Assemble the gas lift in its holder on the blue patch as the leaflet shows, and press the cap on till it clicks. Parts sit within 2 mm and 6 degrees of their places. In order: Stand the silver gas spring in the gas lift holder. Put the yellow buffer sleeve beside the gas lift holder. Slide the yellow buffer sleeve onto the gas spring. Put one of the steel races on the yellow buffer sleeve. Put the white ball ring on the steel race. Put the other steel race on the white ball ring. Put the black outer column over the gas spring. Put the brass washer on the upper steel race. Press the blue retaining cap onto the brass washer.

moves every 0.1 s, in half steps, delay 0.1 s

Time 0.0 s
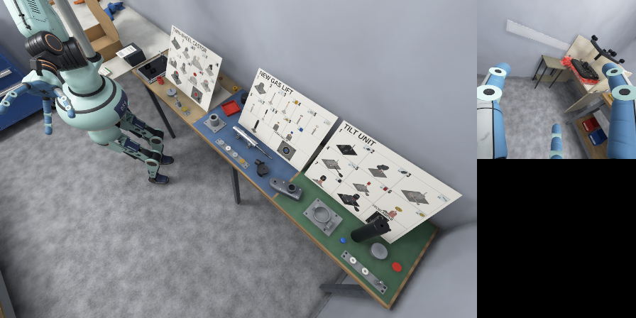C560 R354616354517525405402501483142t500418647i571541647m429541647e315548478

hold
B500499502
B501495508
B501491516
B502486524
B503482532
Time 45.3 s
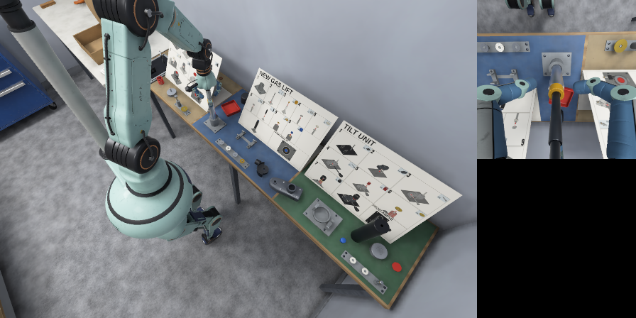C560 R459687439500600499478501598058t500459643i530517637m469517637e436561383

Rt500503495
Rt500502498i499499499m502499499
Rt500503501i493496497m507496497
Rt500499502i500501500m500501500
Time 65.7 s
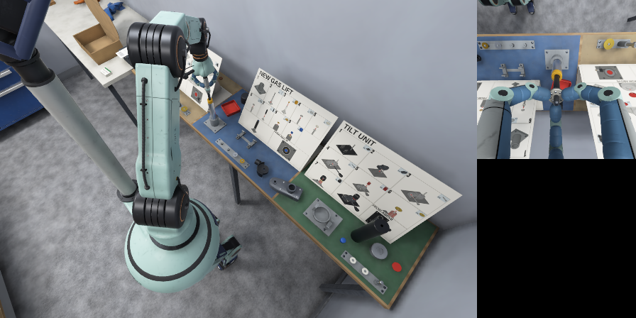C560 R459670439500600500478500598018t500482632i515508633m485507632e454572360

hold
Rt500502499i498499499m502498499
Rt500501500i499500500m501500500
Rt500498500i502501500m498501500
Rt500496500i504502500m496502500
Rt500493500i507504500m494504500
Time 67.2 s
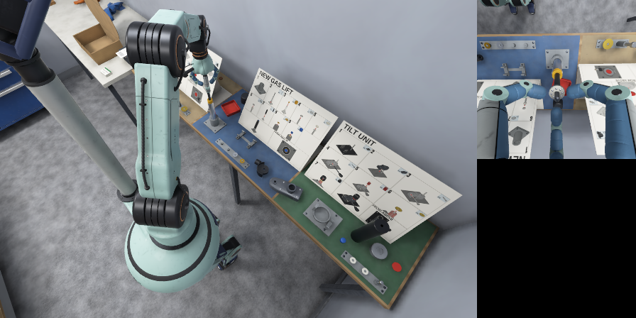C560 R459665439500600500478500598034t500475632i522512633m479512632e454571358

R489476401521500498500
R494502391528500495500
R504526397531500495500
R520558416528502495500
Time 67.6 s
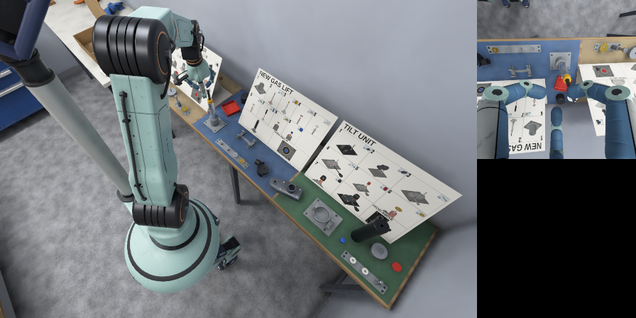C560 R458659421502599515478485596034t500475632i522512633m479513632e453556335

R533580435519502494500
R539590452509500494500
R541592460501500496500
R541592463491500499500
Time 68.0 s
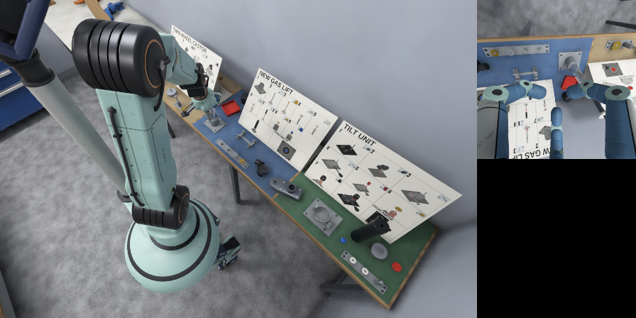C560 R464675406506595531478471593034t500475632i522512633m479513632e455553326

R543592464484500501500
R543592464480500501500
R544594462478500504500
R543590464477502505500
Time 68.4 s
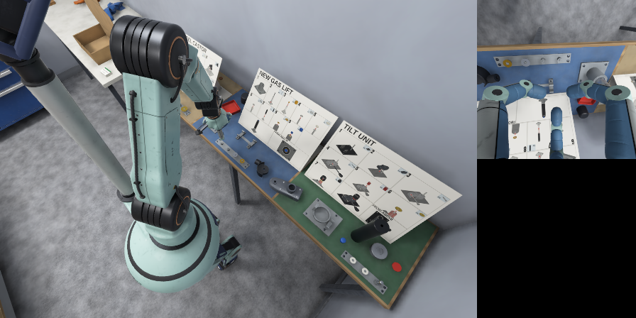C560 R474696398506598521478481596034t500475632i522512633m479513632e461560340

R543588467477500505500
R540590467478500507500
R532582472483500507500
R520562482490500503500
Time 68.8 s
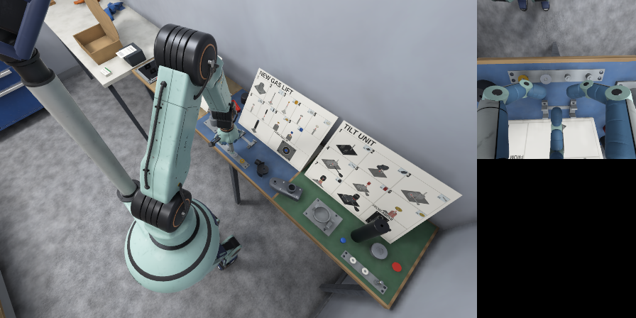C560 R483716390501600504479496598034t500475632i522512633m479513632e472573355

R511548491
R502542497
R500534500
R500518500
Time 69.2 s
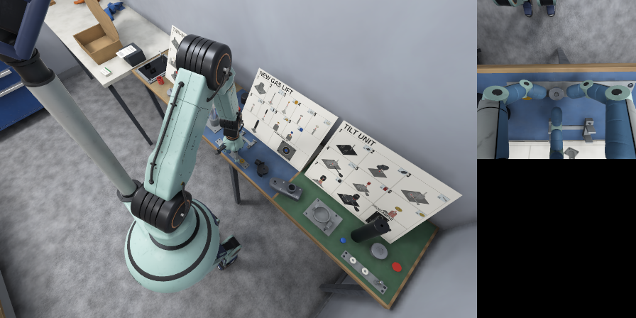C560 R486728387500600500479500598034t500475632i522512633m479513632e478583362

R500506500
hold
R500500500
hold
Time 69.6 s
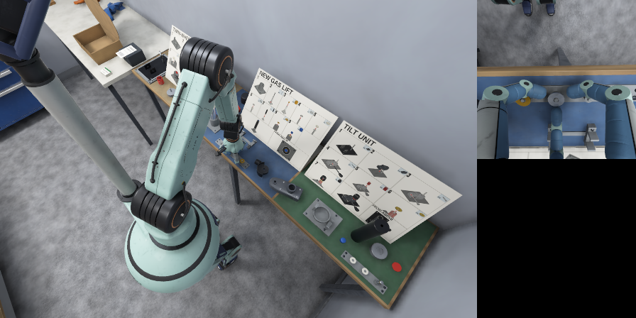C560 R486731387500600500479500598034t500475632i522512633m479513632e478585363

hold
R504500501t500505500i495498499m504498500
R506500502
Ri495498500m504497500
Rt500503500i496498500m504497500
Rt500503500i496498500m504497500
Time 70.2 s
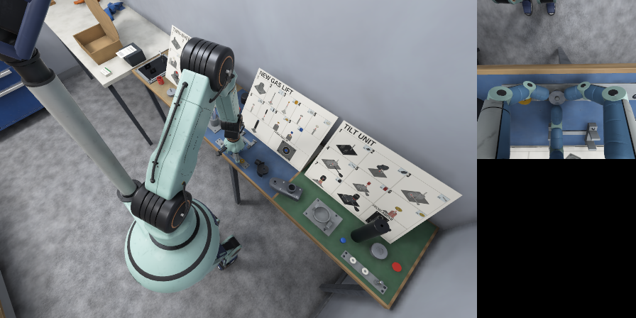C560 R487731387500600500479500598026t500479632i518511632m482511632e479585363

Rt500503500i496497500m504498500
Rt500503500i500500501m501500500
Rt500504500i501500500m500501500
Rt500500499i497498498m503499498
